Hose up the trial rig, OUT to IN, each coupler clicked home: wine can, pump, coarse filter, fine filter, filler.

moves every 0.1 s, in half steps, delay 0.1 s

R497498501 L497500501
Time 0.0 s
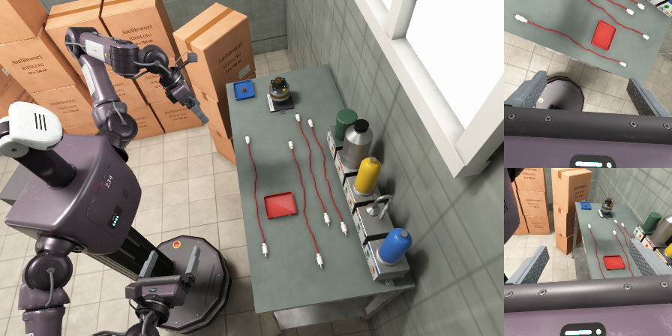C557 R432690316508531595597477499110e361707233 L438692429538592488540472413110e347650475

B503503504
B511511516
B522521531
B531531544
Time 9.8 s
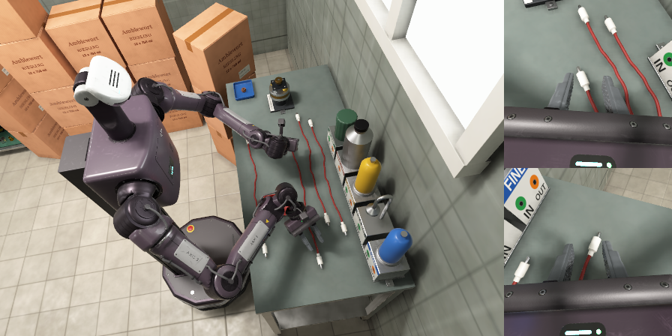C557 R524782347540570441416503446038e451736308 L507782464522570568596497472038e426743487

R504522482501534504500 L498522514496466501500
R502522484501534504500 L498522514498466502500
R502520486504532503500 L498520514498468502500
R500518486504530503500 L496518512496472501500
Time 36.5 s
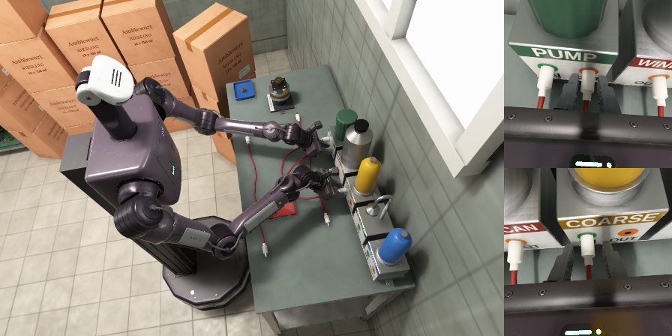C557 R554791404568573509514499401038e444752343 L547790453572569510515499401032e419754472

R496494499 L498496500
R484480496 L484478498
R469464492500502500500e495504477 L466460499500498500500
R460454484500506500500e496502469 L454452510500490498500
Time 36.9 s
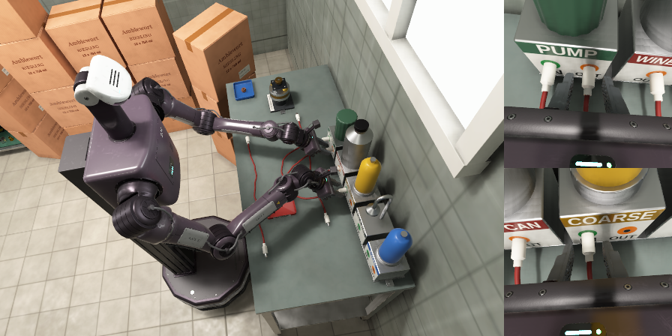C557 R552789404568573509514499401038e443752342 L545788453571569511515500401038e418754473

R463460479500514500500 L455458522502482498500
R476476481500526500500 L468476530502472500500
R490490484500532500500 L481490536502464500500
R496498483500534500500 L486498542502462498500
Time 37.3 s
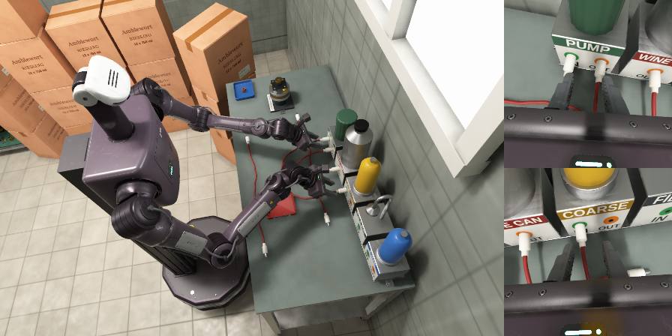C557 R545781400568573502503500400038e443752336 L536780457570568521528500404038e414754478

R495498481500536500500 L484498544502464498500
R491494481500536500500 L480496544504464499500
R489494480500534500500 L478496543504462499500
R491498479500534500500 L480496544502462498500
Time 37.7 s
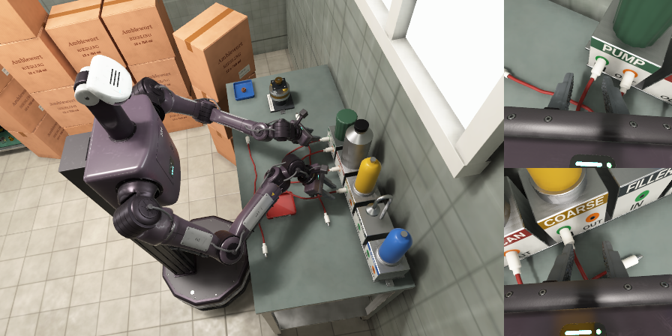C557 R544781396566573483476500403038e450747337 L533780467562567541554501416038e419748485

R493500479500534500500 L482498542502462498500
R493500481500534500500 L480500542502462498500
R491502481500534500500 L480500540502464498500
R489502480500536500500 L481500538502464500500
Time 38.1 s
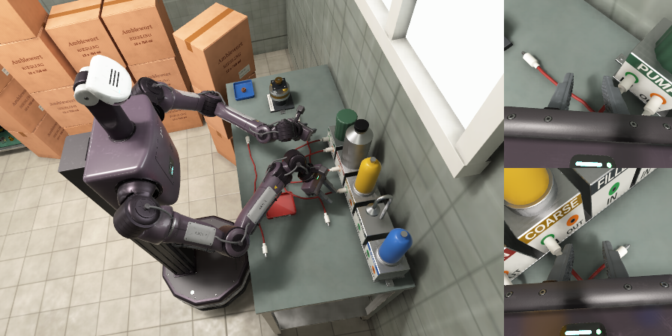C557 R543781392560573467451500413038e455742340 L529780477548565558576501435038e425742488

R488502482500534500500 L481502538502462500500
R491504481500534500500 L480506540502462498500
R489510476500534500500 L480508544502464498500
R489512476500534500500 L479510550502464498500
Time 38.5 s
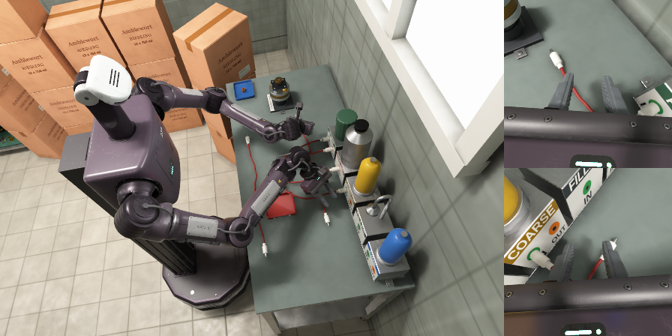C557 R541782388549573452430500429038e458738346 L525781486530564571592501460038e431738487

R489514476500534500500 L477516551502462498500
R489518478500534500500 L479520550502464498500e525500465
R487522476500534500500e498488554 L481520548502464500500e526500457
R489520478502532500500 L484520544502464500500
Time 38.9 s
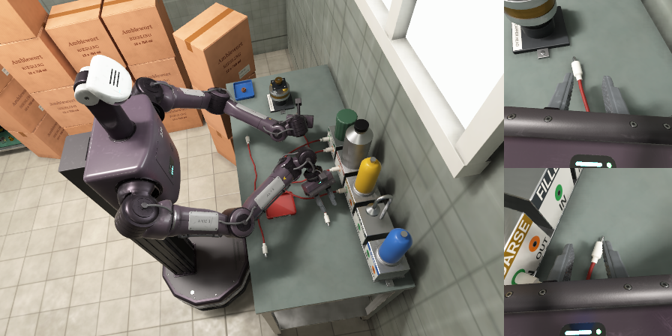C557 R539786383534573441413500450038e459736353 L521785498509563577599501487038e435737484

R490514482502528500500 L485518538502468498500
R490510484500522500500 L486512526502478498500
R491506489500514500500 L490506515502486498500
L493500507
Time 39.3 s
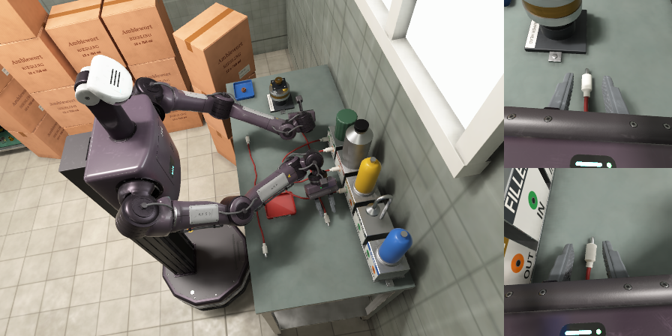C557 R537790379520573435405500470038e459733362 L518789507491562578599500511038e439736477

hold
L498496498500500500500
hold
hold
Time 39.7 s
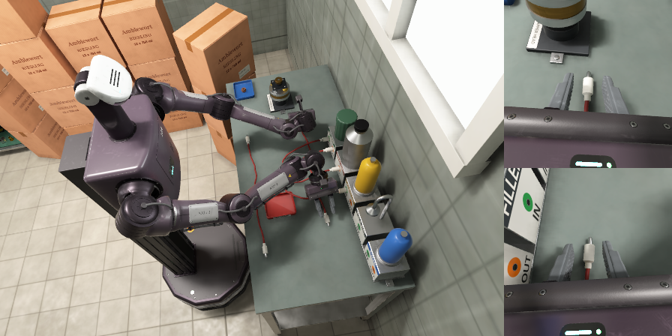C557 R537791379519573435404500472038e458733363 L518790508489562578599500514038e440736476

hold
hold
R495496495
R493496495 L498496498
hold
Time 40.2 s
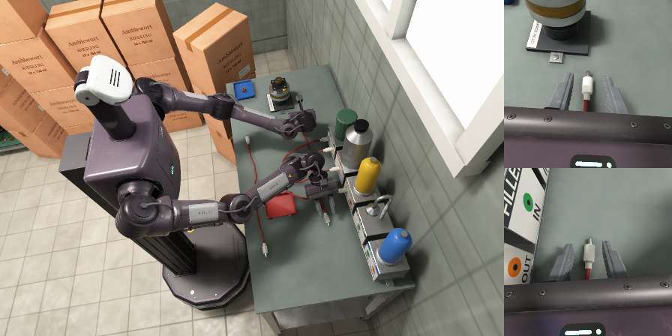C557 R537790379519573435404500472038e458733362 L518790508489562578599500514038e440736475

hold
hold
R499512496 L496510501
R501526494 L495524505
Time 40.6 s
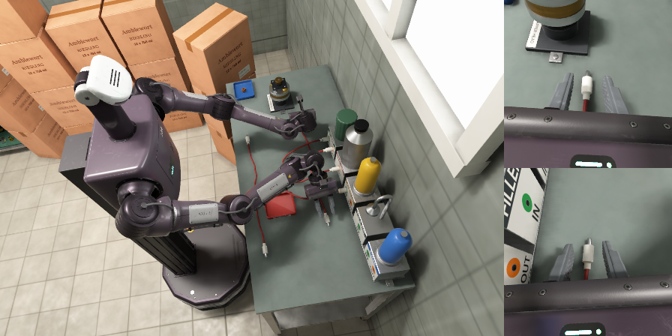C557 R537790379519573435404500472038e458733362 L518790508489562578599500514038e440736475

R501532496 L497532508
R499534496500498500500 L497534508500500500462
R497530495 L495530505
R495524495 L495524503
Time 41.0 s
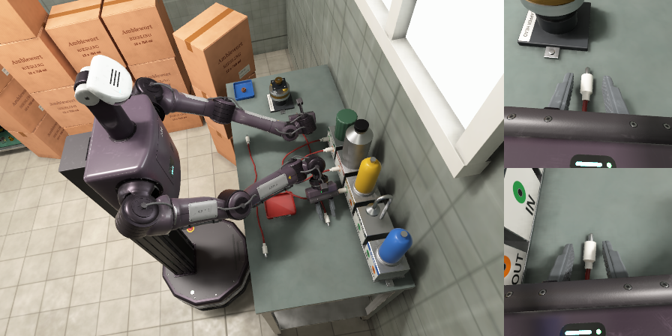C557 R538798379519573435404500472038e457733367 L518797510489562578599500514038e441737471

R494510497 L496512501
R494500497
hold
R494500497500500500462
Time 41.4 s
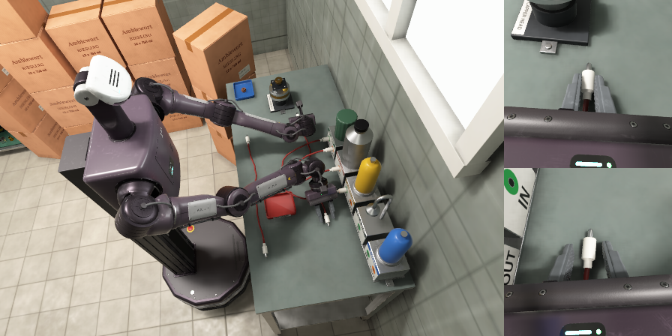C557 R538801378519573435404500471038e456732369 L518801511489561578599500514016e441737468

hold
hold
hold
hold
hold
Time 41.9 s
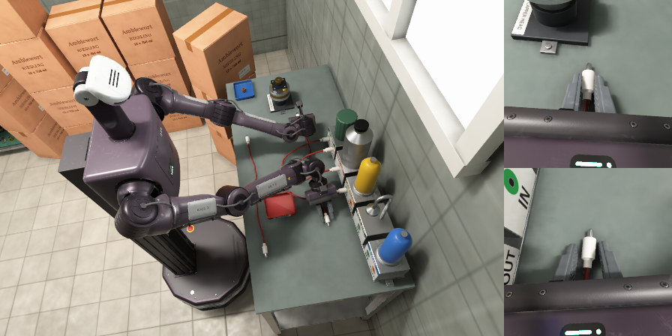C557 R538801379519573434404500471022e456732369 L518801511489561578599500514016e441737468

R497500495
hold
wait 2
R495480495500498500500 L490476499
R489456492500494500500 L482450496500504500500e482504542
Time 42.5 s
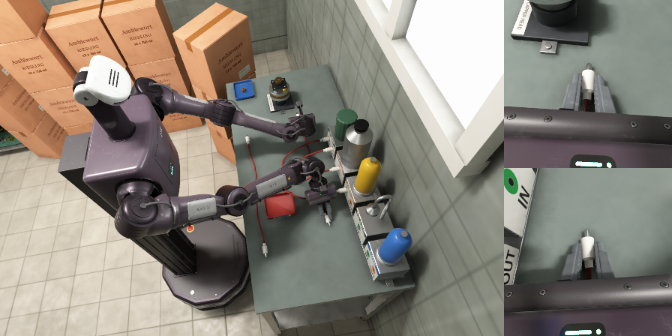C557 R538801379519573435404500472016e456732369 L518801511489562578599500514016e441737468

R480434485500490498500 L473428488502512500500e472498567
R469424477500486498500 L463418475502516500500
R460426470500484500500 L459422462500518500500
R456432466500482502500 L458428454500520500500
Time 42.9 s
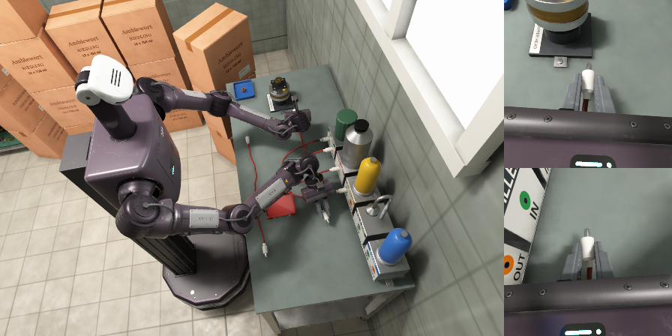C557 R534789377525573437407501464016e459737352 L514788508496561579600500506016e435736484

R455438459500478502500e499496391 L459434444502524500500
R457436458500476502500e475512391 L463436436500526502500e481464548
R466436455498472500500e466514408 L470438429500530502500e479480535
R476442458498470498500 L480442425500534500500e485488522
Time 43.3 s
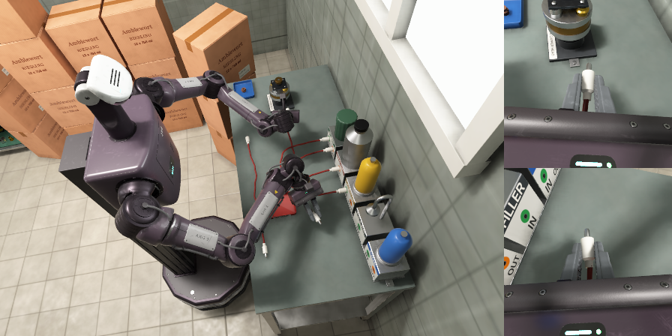C557 R525775369535574442414500449016e459736326 L505774496510562578599500487016e430727500

R483452461500468500500 L491450422500536498500e497490510
R491460464500468500500 L499458419500536500500
R497470465500468500500 L506468414500536500500
R503476466500468500500 L513474407500536500500
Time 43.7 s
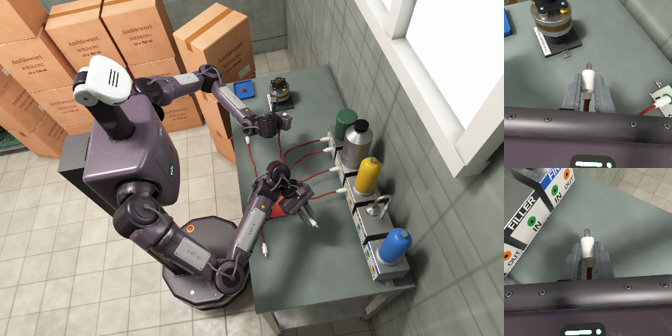C557 R521764361548573452429500429016e452736310 L503763479531562573592500461016e428723504

R511482467500468500500 L522482404500536500500
R518490470500468500500 L530490403500536500500
R528496474500468500500 L538496402500534500500e533516454
R536498477500468498500 L546500403500534498500e532520448
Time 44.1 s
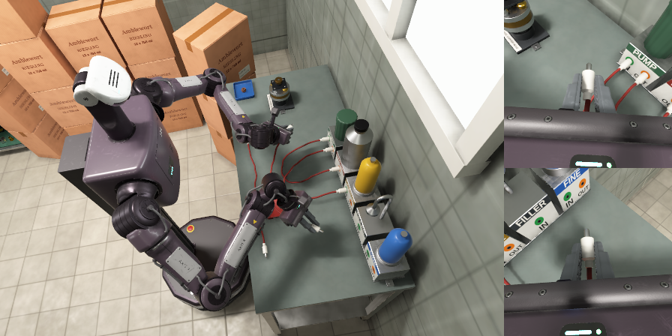C557 R523761354558574466449500414016e441741302 L508759458549561562578501437016e433725498

R541502480498470498500 L552502406498534498500e524528443
R543504480498472498500 L555506409498532500500
R547506480498474498500 L557508411500530500500
R547512482500474500500e472540583 L557512413500530500500
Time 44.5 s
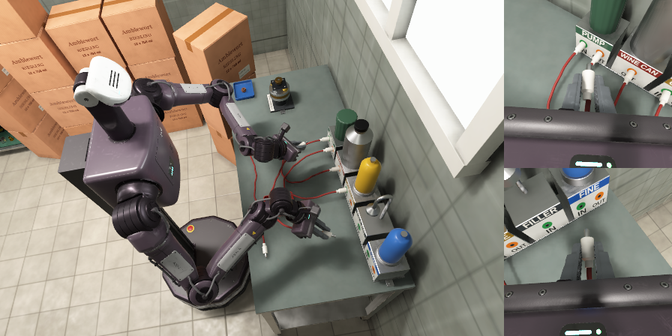C557 R533761348565573480471500404016e430754311 L520760436563561547560500420016e439730485

R547516484500474500500e485526577 L557516413498528500500
R543522484500476500500e499516566 L555520411498526498500
R540526485500478500500e511506550 L551526412500524498500
R540526487500480498500e519498535 L549530412500524500500
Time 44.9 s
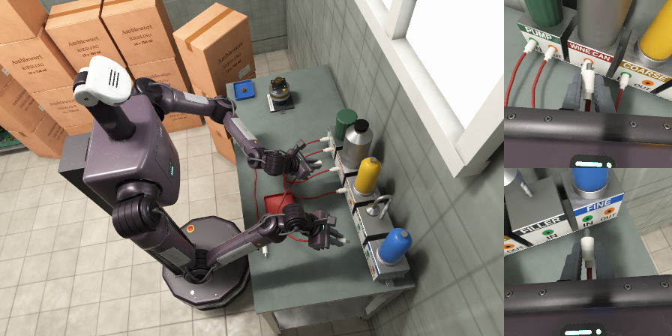C557 R543765344567573493489500401016e425760327 L533763416572561533542500409016e441737470

R536530487500480498500e523494521 L546534414498524500500
R532532488500480500500e525490508 L544538417498524500500
R525536491500482500500e525488491 L538542433498520500500
R523542493500486500500e522486471 L528548456498514500500
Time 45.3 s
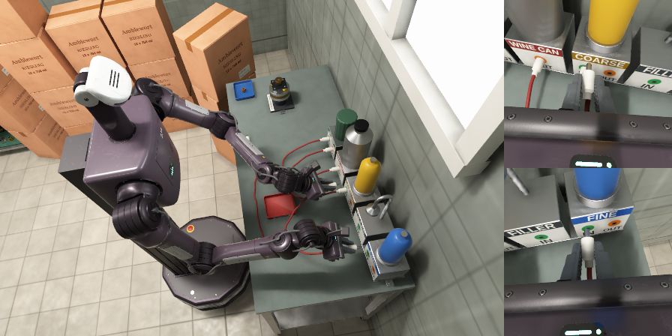C557 R552773340568573503505500400016e429759332 L544771396576561520525501403016e442739453

R517548496500490500500e518486458 L519554476500510500500
R512552500500494500500e514484456 L513560492500508500500
R508550501500496500500e512484459 L510556501
R504542501e511486467 L506546503498504500500
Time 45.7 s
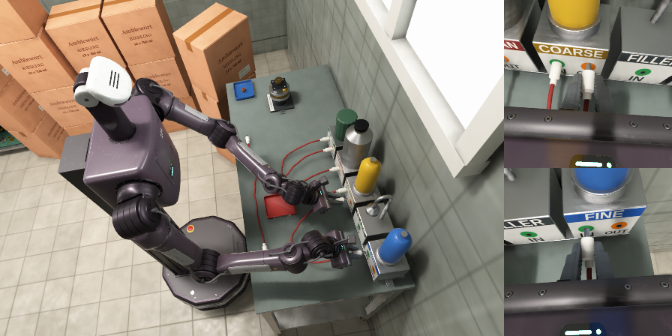C557 R557784339567573509513500401016e432757324 L550783389578561513516501401016e442739444

R500526502500498500500e509490481 L502528502
R498508502 L499510504
hold
hold
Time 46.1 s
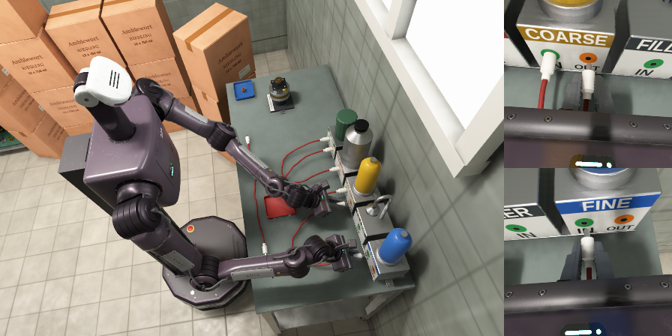C557 R558791339567573510515500401016e433755319 L551790389578562511514500401016e441739442

hold
hold
R499498504 L497498504
R499498506 L497500506
hold
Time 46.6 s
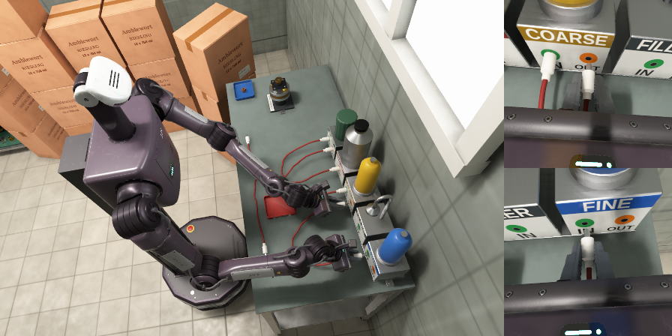C557 R558791339567574510515500401016e433755320 L551790389578562511514500401016e441739442

L497498504
hold
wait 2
Le512488504
Le519480511
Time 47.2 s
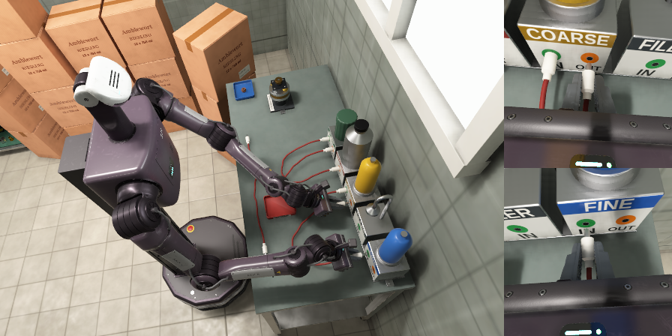C557 R558791340567574510515500401016e433755320 L551790389578562511514500401016e441739442

L497496504e519478509
L498496502e516480504
R498498502500498498500 L502498502500500500500e513484496
R500498502 L504498503e508488489
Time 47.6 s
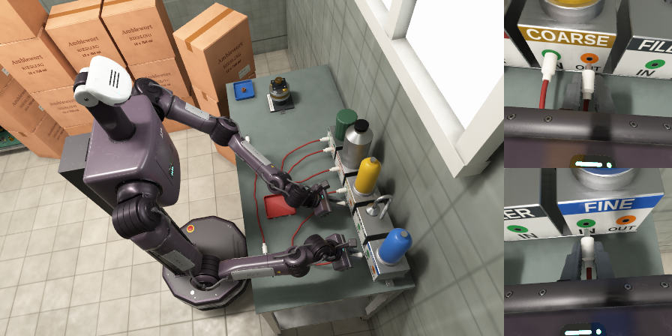C557 R558791340567574510515500401016e433755320 L551790389578561511514500401016e445736445

R500496502 L508496503
R500496502 L510496503
R499496504 L509498505
R499496504 L512496504
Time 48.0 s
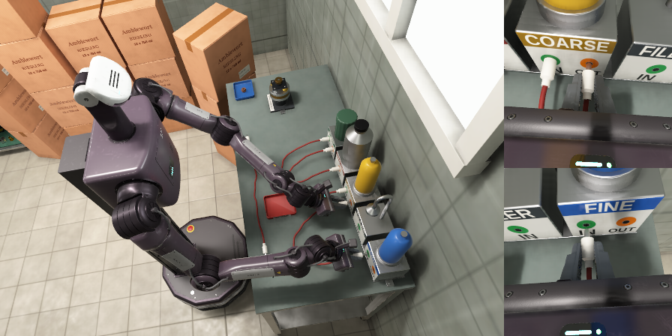C557 R559791340568573511516500401016e433755320 L554790390578561512515500401016e446734444

L520494505
R500498502 L527492508
L535490509
L541490510
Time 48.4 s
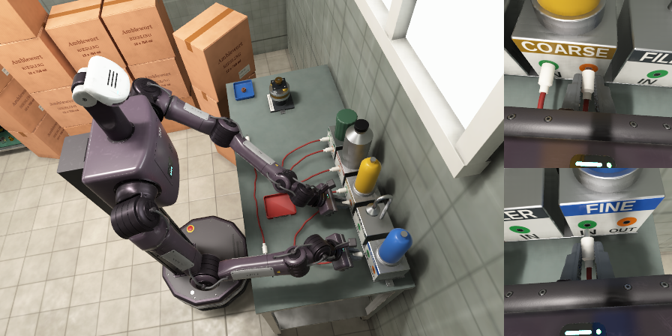C557 R558790340568573511516500401016e434755320 L556790390577563512515501401016e447731440

L539490510
hold
hold
L529490508
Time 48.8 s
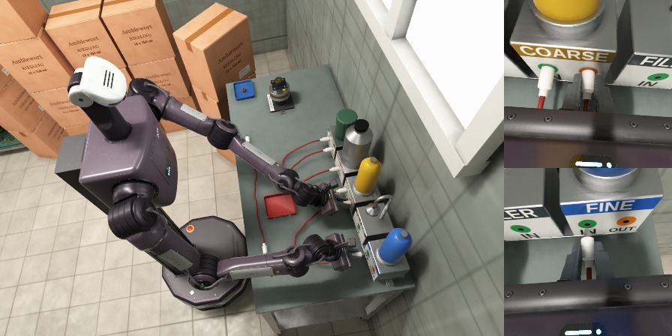C557 R558790340568573511516500401016e434754320 L557790390576564512515501401016e447729435

R508502501 L517492506
R512502502 L505494505
R514500504 L503494505
R511496506 L501496504
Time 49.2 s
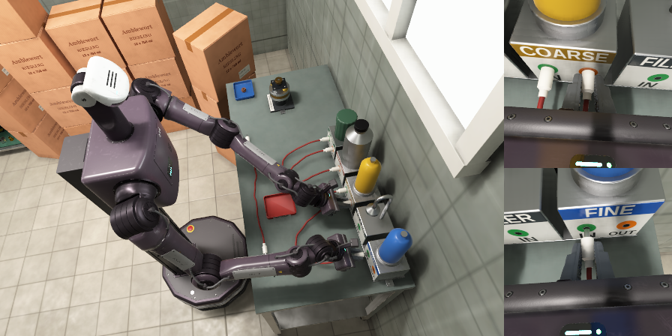C557 R561791340567573511516500401016e436754320 L557790390577563512515501401016e447731439

R518492504
R527490506e531482498 L506496503
R533490507e537476495 L510496503
R539490507 L512496504
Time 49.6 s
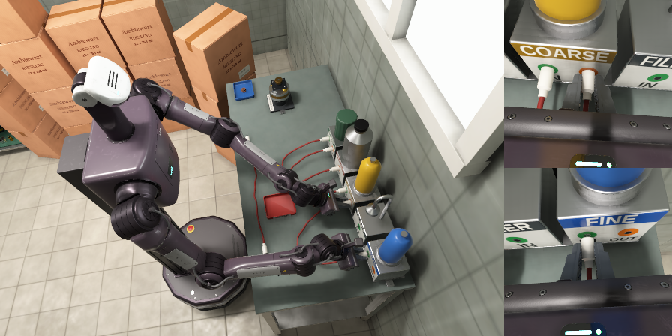C557 R563791340566574510516500401016e439752320 L557790390577562511514500401016e447731439

R536490505
hold
hold
R526490504
R514492502 L506496503
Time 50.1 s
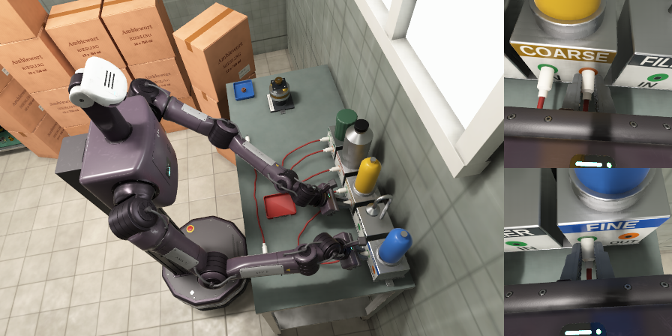C557 R564791341565575510516500401016e442750320 L557790390577562511514500401016e447730437

R504492503 L502496502
R496494501 L495496503
R492496503 L493496505
L493496505
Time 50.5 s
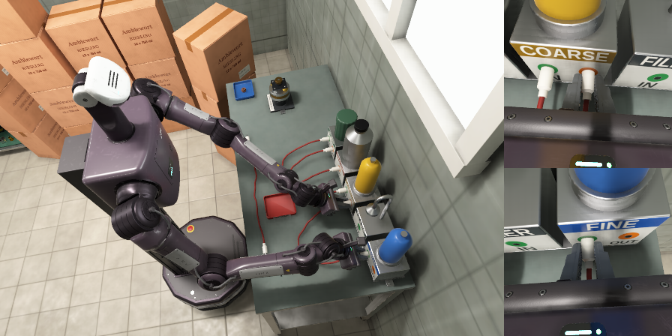C557 R564791341566574510515500401016e440751319 L557790390578562511514500401016e447731440

hold
hold
R493494503500500498522 L493496503500498498522
L493496503
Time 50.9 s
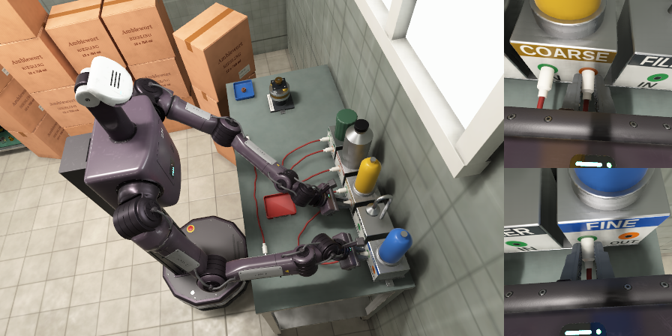C557 R564791341567573510515500401016e439751318 L557790390578562511514500401016e447732441

hold
hold
hold
hold
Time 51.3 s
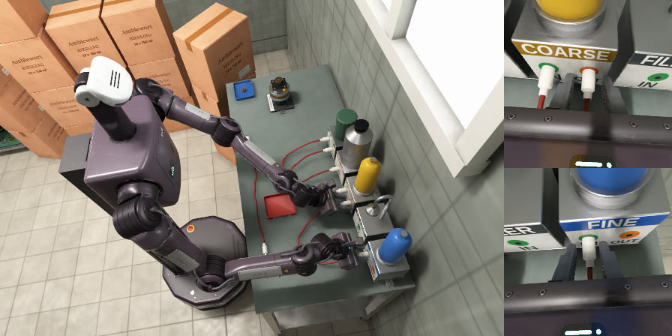C557 R563790341568573510515500401037e438752318 L556790390578561512515500401038e447732441

R496496499 L496494501
R484480498 L484478500
R466464497 L467462501
R450452499500504500500 L450450511500496500500
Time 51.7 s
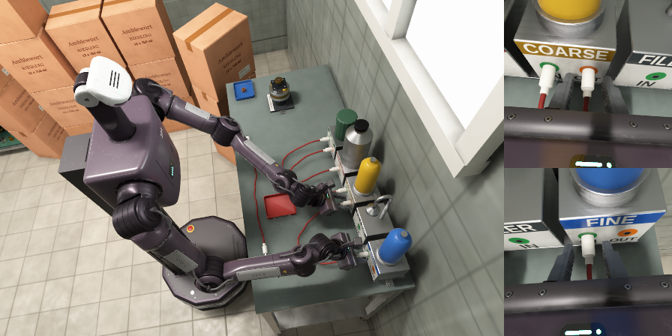C557 R562789340568573510515500401038e437752317 L555789390578561512515500401038e446733443

R441452502500510500500e465518501 L438450528500490500500
R443468504500520500500 L434466551498480502500
R449484507500530500500 L434484569496472501500
R451492507500534500500 L437492578498468502500
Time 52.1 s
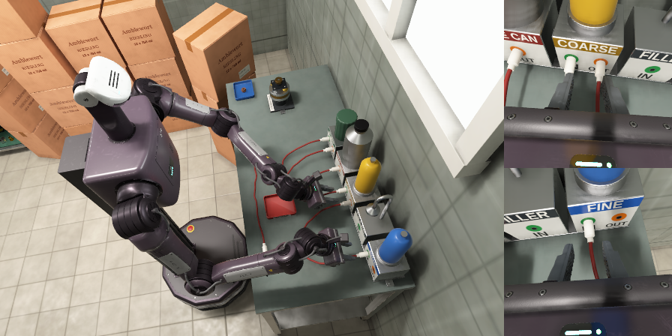C557 R550780340568573505507500400038e428756316 L543779396577562518523499403038e444736457

R448494509500534500500 L436496582497466504500
R444494510500534500500 L434494582497466504500
R444492510500534500500 L432494581498466502500
R444494512500534502500 L432494581498466502500
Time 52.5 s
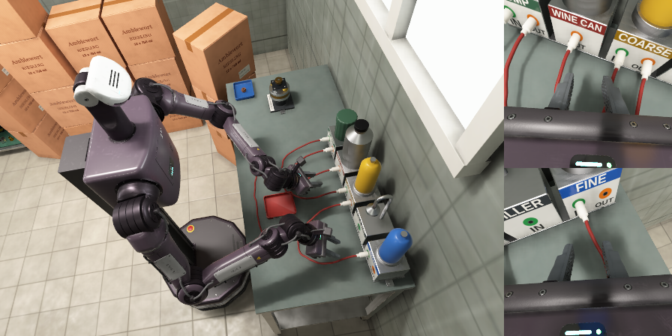C557 R539779342567573487481500402038e422755309 L529778413569564534546498411038e440738469

R444494510500534502500 L432496579497468504500
R446496511500532500500 L437496576497470504500
R452496509500528500500 L444494567498472502500
R465496507500520500500 L456496552500478502500e490494527
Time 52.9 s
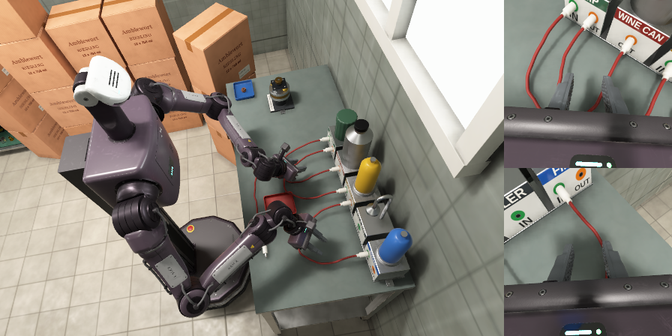C557 R527778344562573471456501410038e426748300 L514777430558566547565497424038e435738481

R477496505500514500500 L471498534500486502500
R488498502 L486498516500492500500
hold
hold
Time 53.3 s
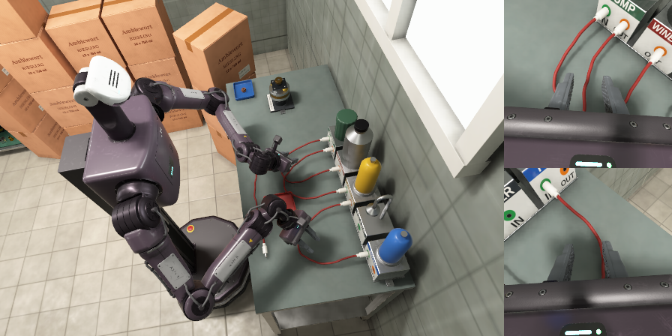C557 R522777345558573464446501416038e430745298 L508776438552567553573497432038e433737485

hold
hold
hold
R498492500e506494503 L498494502e498498498
R498480500e506482503 L498480502e498484498
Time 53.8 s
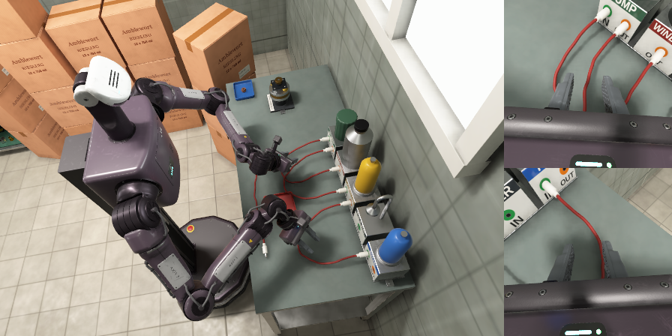C557 R522777345558573464446501416038e430745298 L508776438552567554574497432038e433737485

R498466502e503470505 L498466502e500470498
R498454502e501464506 L498454500e500462498
R498446502e501462506 L498448500e500460498
R496450501e503462505 L498452502e500460498
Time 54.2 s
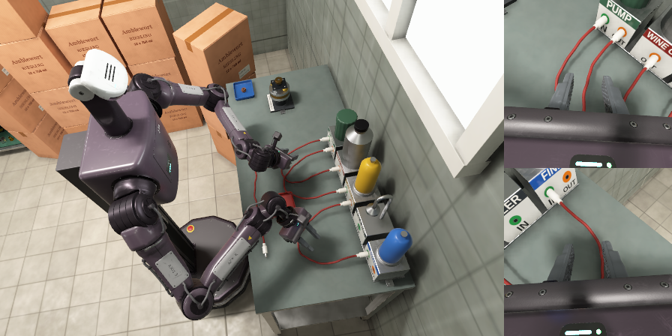C557 R522770345558573464446501416038e430739298 L508769438552566554574497432038e433731485

R498458502e503462505 L498460502e500462498
R498460500e501462504 L498460502e498462498
R498460500e501462504 L498460502e498462498
R498460502e503462505 L496460501e500462498
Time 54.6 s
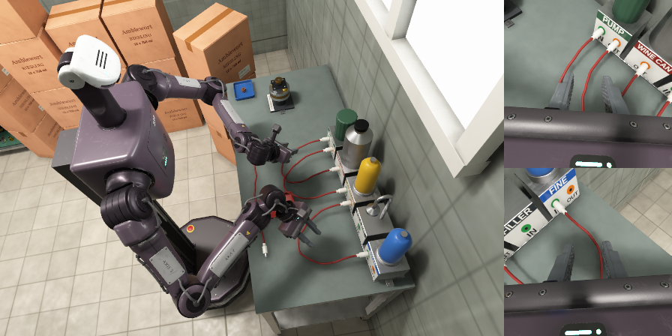C557 R522760345558573464446501416038e430730298 L508759438552567554574497432038e433722485

R498460502e503462505 L496462501e500462498
R496468501e501462504 L498468502e499464496
R496484501e501472504 L498482502e499476496
Re501490504 Le499492496
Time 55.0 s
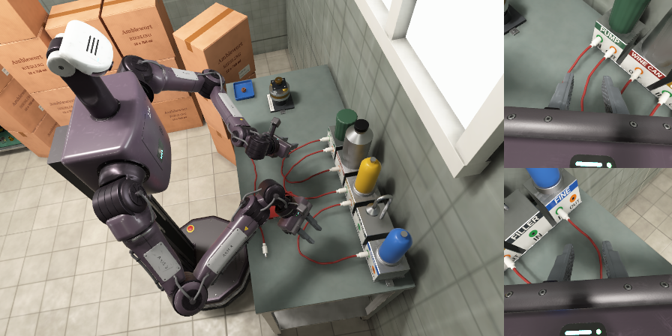C557 R522752345558573464446501416038e430721297 L508751438552566554574497432038e433713485

hold
hold
hold
R496498501 L495498503
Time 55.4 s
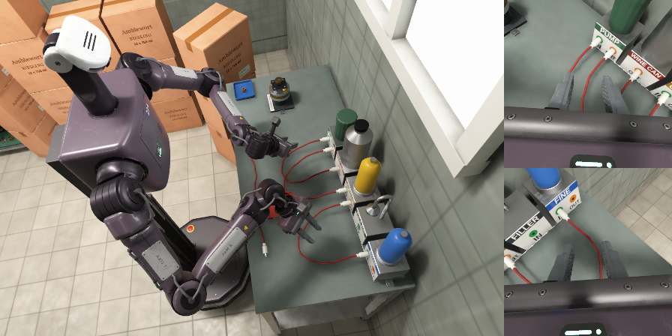C557 R522752345558573464446501416038e430719297 L508751438552567554574497432038e433712485

R486506502500508500500 L482510514498494500500
R473518504498516500500 L466522528498484502500
R461530507498522500500 L451534544498476502500
R451538507500528500500 L440544554498470502500
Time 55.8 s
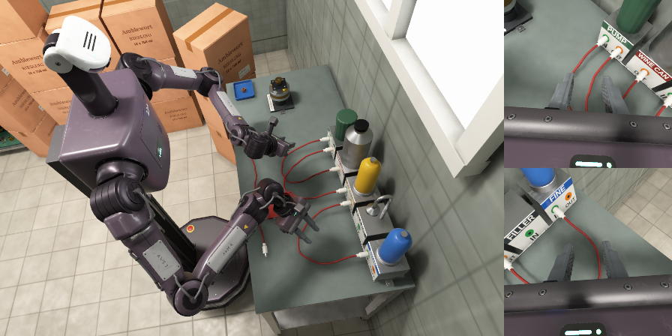C557 R519754345555573460441500419038e432717297 L504753440548567556577497437038e431712487

R442542508500532500500 L431550559498468502500
R440544510500534500500 L429552559496466501500
R442542510500534502500 L431552559495466503500e469510518
R444542508500534502500 L434548555497466504500e469510516
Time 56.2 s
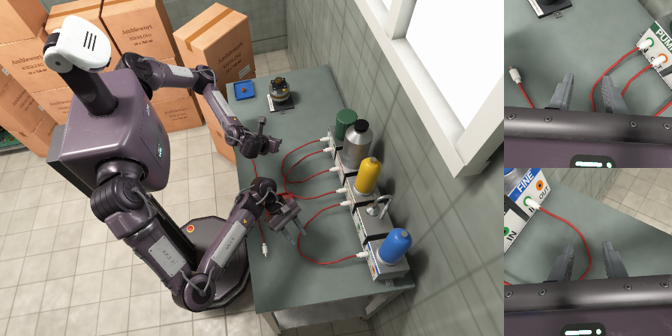C557 R507764347545573448424500435038e437716298 L490764453533569564590497457038e424714492

R444544510500534500500 L434548555497468504500e464512515
R444544510500532500500 L434550555497470504500
R436550511500532500500 L432550555498472502500
R428556512500532500500 L432550555498474502500
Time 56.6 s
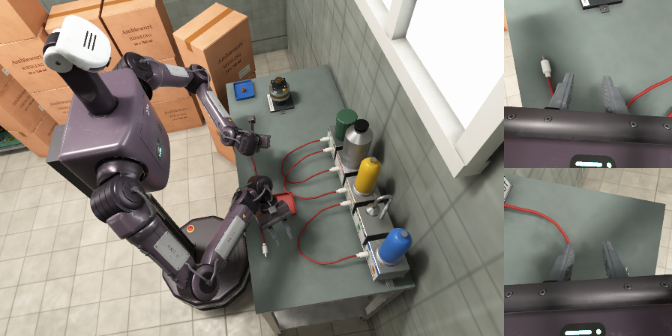C557 R495774349530573438410500456038e438719304 L476776465515572568598498481038e416716497

R428556512500530502500 L434548551498474502500
R436550511500528502500e463538531 L439544546498476502500
R450538509500524500500e454538526 L453534536500482502500
R467526505502516500500e461528519 L468522526500488500500
